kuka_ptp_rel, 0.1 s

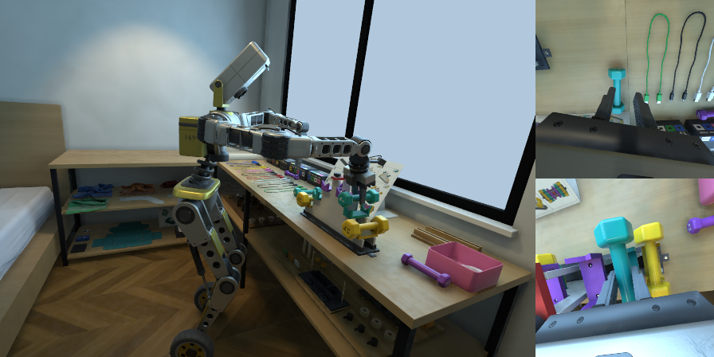R joints 86 39 -84 62 -86 75 -5, 613 -248 175, 21 24 -95, 47 -87 -12, 24. L joints 106 59 -108 109 -84 83 -121, 421 270 180, 0 0 -100, -20 98 0, 32. Torso joints 407. Base. Camera 298 -1192 471, -3 97 -25, 100 5 8

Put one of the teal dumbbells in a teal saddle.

R: PTP_REL {A1 -0.13, A2 -0.13, A3 -0.04, A4 -0.21, A5 -0.02, A6 -0.14, A7 -0.10}
R: GRIP(0.0)
L: PTP_REL {A1 -0.02, A2 -0.01, A3 -0.01, A4 -0.05, A5 0.00, A6 -0.01, A7 -0.04}
